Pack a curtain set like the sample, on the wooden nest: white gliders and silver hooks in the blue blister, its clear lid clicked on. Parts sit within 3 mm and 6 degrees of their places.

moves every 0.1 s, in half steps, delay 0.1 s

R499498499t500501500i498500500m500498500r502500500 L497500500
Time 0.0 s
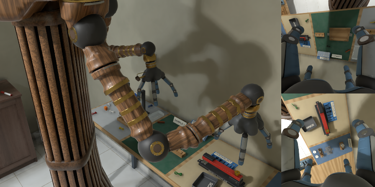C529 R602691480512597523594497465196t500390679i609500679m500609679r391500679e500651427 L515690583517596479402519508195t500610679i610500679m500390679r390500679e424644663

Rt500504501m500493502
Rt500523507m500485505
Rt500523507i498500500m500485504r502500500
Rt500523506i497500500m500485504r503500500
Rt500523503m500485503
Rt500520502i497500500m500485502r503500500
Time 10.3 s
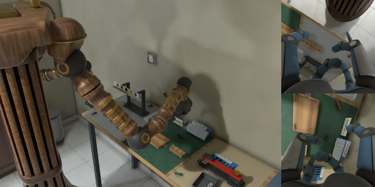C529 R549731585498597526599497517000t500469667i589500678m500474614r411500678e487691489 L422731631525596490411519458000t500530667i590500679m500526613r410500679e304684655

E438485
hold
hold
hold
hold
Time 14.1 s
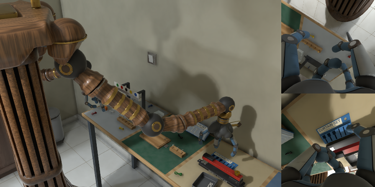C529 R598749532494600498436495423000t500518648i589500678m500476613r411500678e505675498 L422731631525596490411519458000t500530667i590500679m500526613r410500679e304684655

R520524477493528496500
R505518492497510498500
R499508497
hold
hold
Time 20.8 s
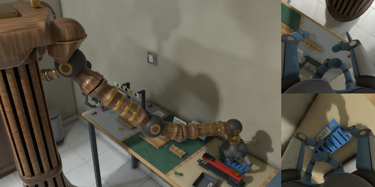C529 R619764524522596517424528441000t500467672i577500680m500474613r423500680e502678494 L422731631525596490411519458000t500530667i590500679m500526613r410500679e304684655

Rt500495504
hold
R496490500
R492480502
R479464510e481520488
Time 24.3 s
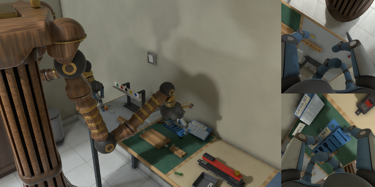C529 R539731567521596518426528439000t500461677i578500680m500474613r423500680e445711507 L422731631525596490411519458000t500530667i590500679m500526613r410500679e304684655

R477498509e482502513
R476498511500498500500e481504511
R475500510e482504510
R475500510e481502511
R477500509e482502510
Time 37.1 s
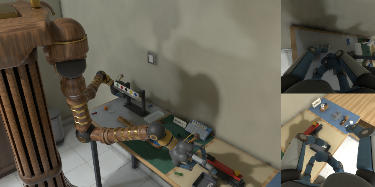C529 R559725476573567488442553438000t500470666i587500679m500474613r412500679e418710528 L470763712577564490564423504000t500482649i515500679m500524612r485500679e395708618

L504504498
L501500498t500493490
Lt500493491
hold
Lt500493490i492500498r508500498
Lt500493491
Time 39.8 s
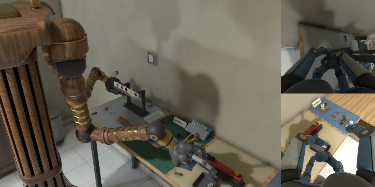C529 R559725476573567488442553438000t500470666i587500679m500474613r412500679e418710528 L459753712576564490564423503000t500481648i509500678m500523612r491500678e387710616

L422452495
R497498498 L427456491503504499500
L440468486510510499500e458508492
L456478479517514499500e437510488
L465480477520516499500e404510491
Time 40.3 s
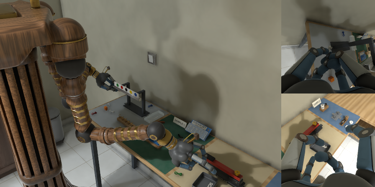C529 R559725476574567488442553438000t500470666i587500679m500474613r412500679e418710528 L441742710576564491564424496000t500481648i509500678m500523612r491500678e372713614

L468484475522516500500e379504496
L472490470524520499500e383498494
L478490467527522498500e407494490
L478492467527522498500e431494482
L479492463532526499500e445494474
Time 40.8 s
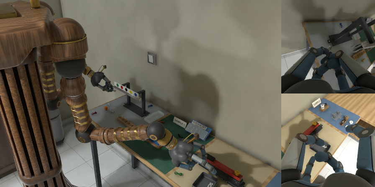C529 R559725476574567488442553438000t500470666i587500679m500474613r412500679e419710528 L433739703574567493562429467000t500481648i509500678m500523612r491500678e343713612

L475492446545536500500e440490459
L474492429558548502500e424484449
L481492419563554502500
L493494415564558503500
L504496412565560506500
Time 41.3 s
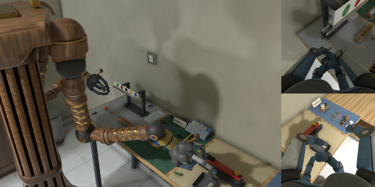C529 R559725475574567488442553438000t500470666i587500679m500474613r412500679e419711528 L427737686571571498537461416000t500481648i509500678m500523612r491500678e319706601

L511498412564560508500
L516498413564560508500
L519500415561562508500e428460516
L528500418560562510500e448468533
L540502423560562510500e471482545
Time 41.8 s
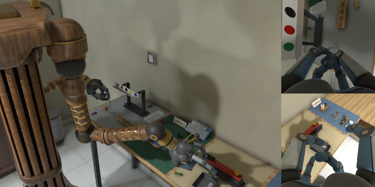C529 R559725475574567488442553438000t500470666i587500679m500474613r412500679e419710528 L432738662565576504481521404000t500481648i509500678m500523612r491500678e299696603

L551506431559564512500
L558508435558564513500
L561506435557564515500
L561506435557566515500
L561506435556566517500
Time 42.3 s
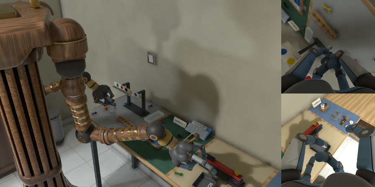C529 R559725476573567488442553438000t500470666i587500679m500474613r412500679e419711528 L447740643560580510430558459000t500481648i509500678m500523612r491500678e305698619

L560506436555566518500e574526559
L561508435554566520500e585528550
L561508435552566519500e594530532
L563506436551568521500e597532515
L561506435550568522500e603532499
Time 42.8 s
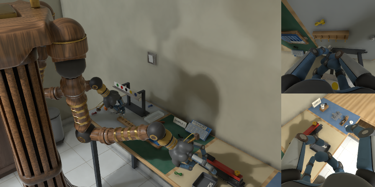C529 R559725476574567488442553438000t500470666i587500679m500474613r412500679e419710528 L464742626553583516420544540000t500481648i509500678m500523612r491500678e329706630

L561508435549568524500e602528482
L561508435549570524500
L561506435548570526500
L560506436545570526500
L560506436544572528500
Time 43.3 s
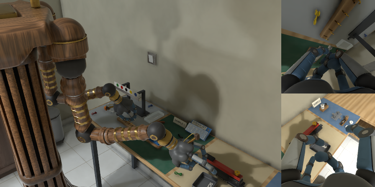C529 R559725475573567488442553438000t500470666i587500679m500474613r412500679e418710528 L482745608546586522463496593000t500481648i509500678m500523612r491500678e356713619

L560508436544572528500
L559508438542572527500
L557506441539570528500
L556508443535566527500
L552512445533562526500
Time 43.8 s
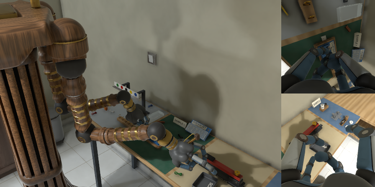C529 R559725475573567488442553438000t500470666i587500679m500474613r412500679e418710528 L498748590538588528535458584000t500481648i509500678m500523612r491500678e376713594

L540518459525550521500
L526524474517534514500
L513522487508518505500
L501516498502506501500
L496508502500502500500
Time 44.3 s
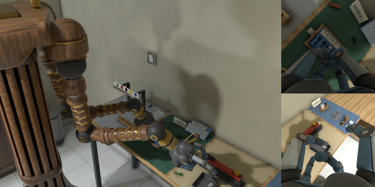C529 R559725475573567488442553438000t500470666i587500679m500474613r412500679e418710528 L507753582535588531567453558000t500481648i509500678m500523612r491500678e383711586

hold
hold
hold
hold
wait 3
L498498503
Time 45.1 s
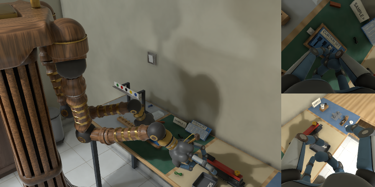C529 R559725475573567488442553438000t500470666i587500679m500474613r412500679e418710528 L507754582535588531567453558000t500481649i509500678m500524611r491500678e383711587

hold
hold
hold
L496502500503500492500
L493506500504500486500
L493510500504500486500
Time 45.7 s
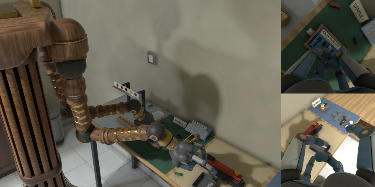C529 R559725475573567488442553438000t500470666i587500679m500474613r412500679e418710528 L507755582538587532565450557000t500481648i509500678m500523611r491500678e380712589

L496512500505500489500
L497512501503500492500
L497508501
L497504501
hold
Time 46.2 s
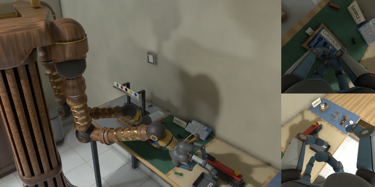C529 R559725475573567488442553438000t500470666i587500679m500474613r412500679e418710528 L506758582544583534561444556000t500481648i509500678m500524611r491500678e377712592

hold
hold
Lt500493491i506500501r494500501
hold
Li506500501r494500501
Li505500500r495500500
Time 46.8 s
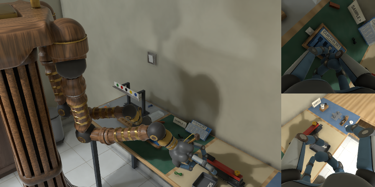C529 R559725475573567488442553438000t500470666i587500679m500474613r412500679e418710528 L506758582544583534561444556000t500481648i514500678m500524611r486500678e377712592

Lt500493492i502500500r498500500
Lt500493492i500500501r500500501
Lt500493493i499500501r501500501
Lt500493493
hold
Lt500493491
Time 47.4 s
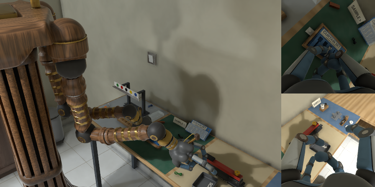C529 R559725475573567488442553438000t500470666i587500679m500474613r412500679e418710528 L506758582544583534561444556000t500481648i515500679m500523611r485500679e377712592

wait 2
L497490501t500493491
L496480502
L491470511500498500500
L480464523500492500500t500493492
L461466546499484502500t500493492
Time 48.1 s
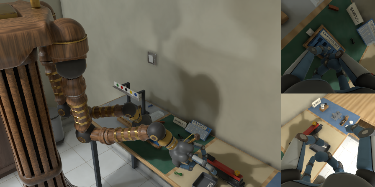C529 R559725475573567488442553438000t500470666i587500679m500474613r412500679e418710528 L505753584544583534560444557000t500481648i515500679m500524611r485500679e377712593

L444470569497478501500t500493493
L435472582497474501500t500493492
L432476587496472502500t500493491
L430482591496470502500
L430490591499470502500e465502551
